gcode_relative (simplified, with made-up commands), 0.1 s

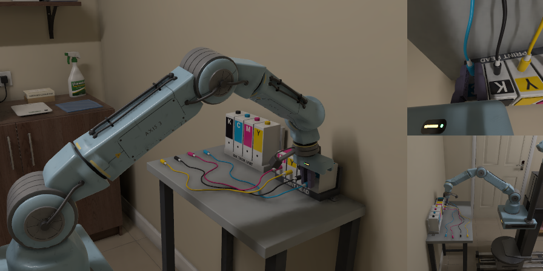R 726 -40 57, 15 -1 -99, 0 100 -1, 11. Camera -62 -721 525, 53 79 -32, 83 -55 0

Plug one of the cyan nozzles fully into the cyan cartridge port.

G91 G1 X3.1 Y0.1 Z0.0 A0.0 B0.0 C0.0 S0.5
